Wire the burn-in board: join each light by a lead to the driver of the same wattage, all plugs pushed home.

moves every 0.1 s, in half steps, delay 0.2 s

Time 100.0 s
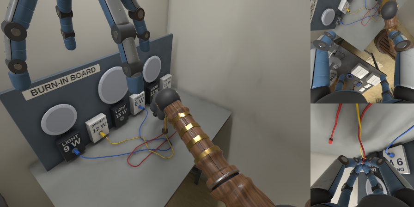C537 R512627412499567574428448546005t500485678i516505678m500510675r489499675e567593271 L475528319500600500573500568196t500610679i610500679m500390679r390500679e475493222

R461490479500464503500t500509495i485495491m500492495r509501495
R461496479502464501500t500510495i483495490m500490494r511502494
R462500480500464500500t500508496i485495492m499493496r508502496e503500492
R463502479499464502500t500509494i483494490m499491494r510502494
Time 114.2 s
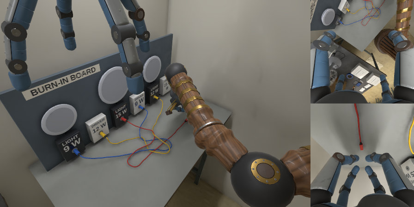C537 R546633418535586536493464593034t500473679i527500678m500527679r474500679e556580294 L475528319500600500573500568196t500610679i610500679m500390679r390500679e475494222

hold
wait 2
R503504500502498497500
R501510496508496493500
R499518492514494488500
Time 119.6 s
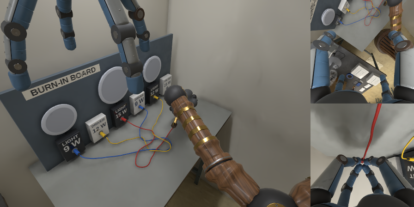C537 R543633426528567568452448571009t500483677i515504677m500512675r489499675e565598283 L475528319500600500573500568196t500610679i610500679m500390679r390500679e475493222

R500482536502464501500t500510495i484496491m500490495r510501494
R500482536502464501500t500511494i483496490m500488493r511502493
R501482537502462501500t500511494i482495489m500488493r512502493
R501484537502462501500t500512493i481495488m499488492r512502492e495502529
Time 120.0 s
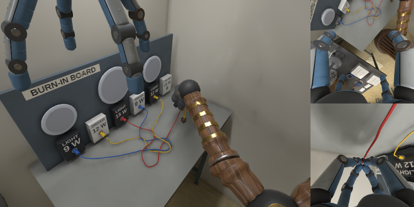C537 R542630434508567573435448555006t500484677i515505677m500510674r491498674e565598284 L475528319500600500573500568196t500610679i610500679m500390679r390500679e475494222

R501488537499462502500i481495489
R500490538499462502500
R502494540502462501500
R500498538502462501500
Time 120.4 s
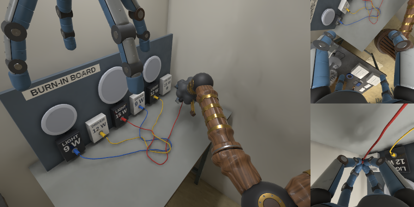C537 R540627442487567573422448535005t500485677i514505677m500509674r492498674e564600291 L475528319500600500573500568196t500610679i610500679m500390679r390500679e475493222

R501500537499462502500
R500502538499462502500e504518572
R500502538500462503500e506514576
R500502538500462503500e508512580
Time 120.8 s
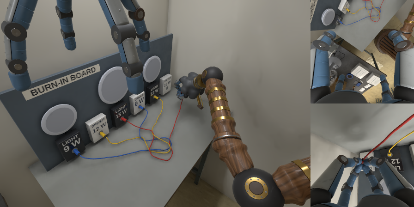C537 R539626450468567567415448511005t500485677i514505677m500509674r492498674e566605305 L475528319500600500573500568196t500610679i610500679m500390679r390500679e475494222

R502502540499462502500
R500502538499462502500
R500502538499462502500
R501502534499466502500e511492583
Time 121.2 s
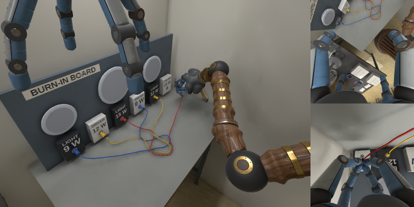C537 R538627459451567555415448487005t500485677i514505677m500509674r492498674e568607322 L475528319500600500573500568196t500610679i610500679m500390679r390500679e475494221

R502500530499472502500e509488572
R501498518499480502500t500509495i484495491m500491495r509502495e509490553
R501500511499486502500t500511494i482495490m500489494r511502494
R502500504t500509495i484495491m500491495r509502495
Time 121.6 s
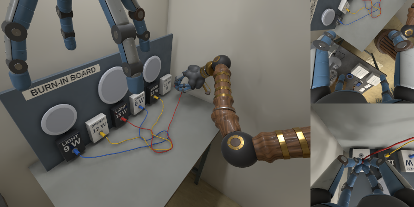C537 R537627466439567542420448468005t500485677i514505677m500509674r492498674e570605336 L475528319500600500573500568196t500610679i610500679m500390679r390500679e475494221

Rt500505498i490495495m500497499r503502499
Rt500504498i493495496m500499499r501502499
Rt500504498
Rm500498499
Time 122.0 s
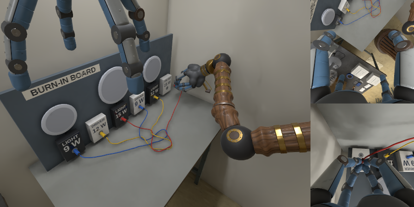C537 R537627466437567539422448465007t500484678i515505678m500510675r491498675e570605338 L475528319500600500573500568196t500610679i610500679m500390679r390500679e475494221

Rt500505498i491495496m500497499r503502499
hold
hold
R500494503
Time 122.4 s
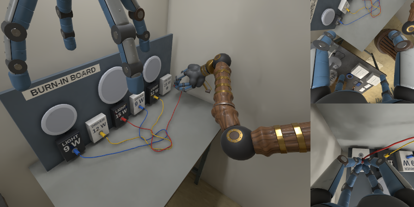C537 R537627466437567539422448465008t500484678i515505678m500511675r490498675e570605338 L475528319500600500573500568196t500610679i610500679m500390679r390500679e475494221

R498488506
R495478509
R493470512
R490466513
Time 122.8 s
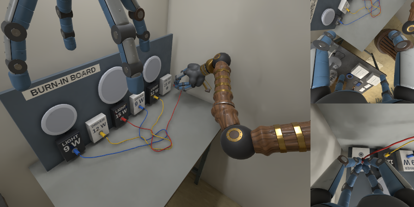C537 R536625467437567539422448465008t500484678i515505678m500511675r490498675e570603340 L475528319500600500573500568196t500610679i610500679m500390679r390500679e475494221

R489468514e491472518
R490484513
R492504507
R495528503
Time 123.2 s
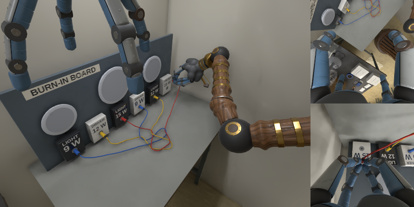C537 R533619470437567539422448465008t500484678i515505678m500511675r490498675e568599343 L475528319500600500573500568196t500610679i610500679m500390679r390500679e475493221

R497542500
R497550500e509522495
R496550499e508518493
R498544499
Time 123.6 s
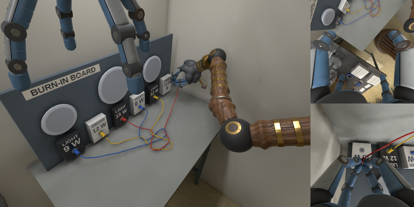C537 R531626471437567539422448465008t500484678i515505678m500511675r490498675e570603342 L475528319500600500573500568196t500610679i610500679m500390679r390500679e475494221

R500536500t500506497i490495495m500496498r504502498
R500524500
R503514500
R503504500
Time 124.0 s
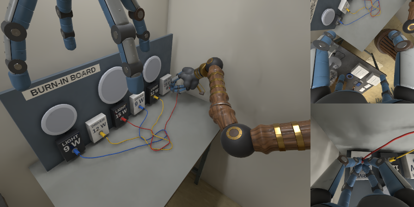C537 R530635471437567539422448465008t500484678i515505678m500511675r490498675e572606341 L475528319500600500573500568196t500610679i610500679m500390679r390500679e475494221

hold
hold
hold
R502498501
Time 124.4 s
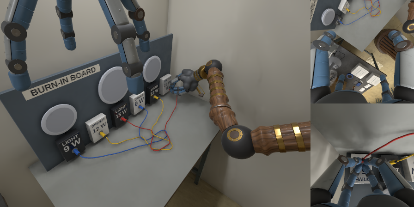C537 R530637471437567539422448465008t500484678i515505678m500511675r490498675e572607341 L475528319500600500573500568196t500610679i610500679m500390679r390500679e475494221

R500498503
R498498503
R496498505
R496498505
R496498505
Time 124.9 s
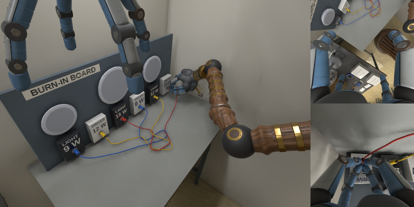C537 R529637472437567539422448465008t500484678i515505678m500511675r490498675e572606341 L475528319500600500573500568196t500610679i610500679m500390679r390500679e475494221

R498498503
R500498503
Rt500507496i489495494m500495497r505502497
Rt500508496i487495493m500493496r507502496
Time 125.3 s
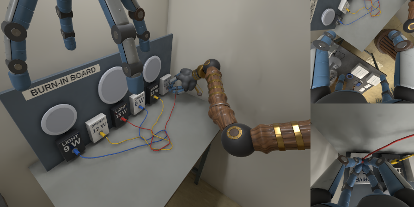C537 R528636473437567539422448465008t500484678i515505678m500511675r490498675e572606342 L475528319500600500573500568196t500610679i610500679m500390679r390500679e475494221

Rt500510495i485495491m500491495r509502495
Rt500511494i483495490m500489494r511502494
Rt500513493i480495488m500486492r513502492
R500500503t500513492i479495487m500486491r514502491
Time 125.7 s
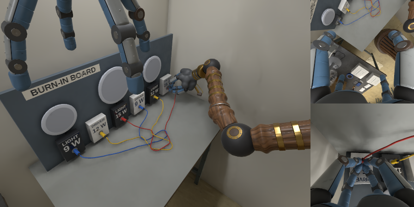C537 R528636473437567539422448465006t500485678i515505678m500510675r491498675e572606342 L475528319500600500573500568196t500610679i610500679m500390679r390500679e475494221

Rt500514492m499485491
R499500502
R498500503
hold
